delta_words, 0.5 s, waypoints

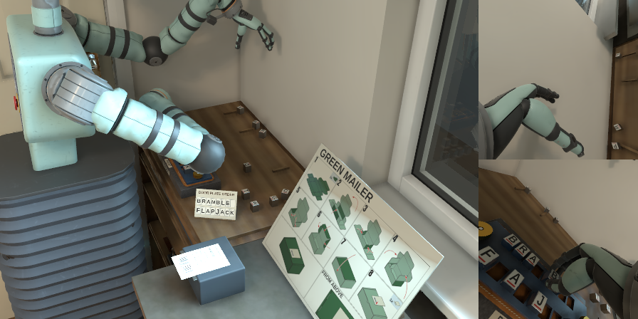R -142 853 1361, 1 100 1, 93 -2 37, 14, tips 13 25 104, 20 51 106, 5 52 105. L 41 598 1529, 11 98 18, -97 7 21, 81, tips 12 10 103, 20 -89 104, 5 -89 105. Base. Camera 933, 0 55 84, 100 0 0

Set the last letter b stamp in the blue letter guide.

R right 1 down 2 away 1 tipaway 1 close 14t502516495i498489495m500494497 L right 0t500500500i500500500m500499500 B500500500
